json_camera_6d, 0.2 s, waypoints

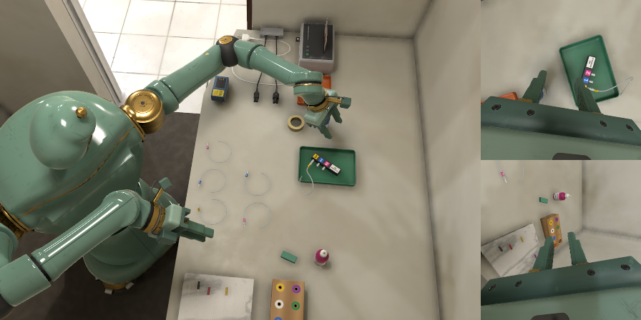R -85 178 1019, 81 36 47, 59 -39 -71, 26. L 280 -99 1295, 48 50 73, -56 81 -19, 50. Camera 1254, -3 -44 -90
{"right": {"position": [-0.085, 0.178, 1.019], "rotation": [0.069, -0.846, 0.528, 0.585, -0.394, -0.709], "gripper": 0.026}, "left": {"position": [0.280, -0.099, 1.295], "rotation": [0.680, 0.316, -0.662, -0.558, 0.808, -0.187], "gripper": 0.050}}

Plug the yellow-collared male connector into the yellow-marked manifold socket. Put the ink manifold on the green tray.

{"right": {"position": [-0.085, 0.179, 1.020], "rotation": [0.070, -0.846, 0.528, 0.585, -0.394, -0.709], "gripper": 0.026}, "left": {"position": [0.280, -0.103, 1.295], "rotation": [0.677, 0.315, -0.666, -0.555, 0.812, -0.181], "gripper": 0.050}}
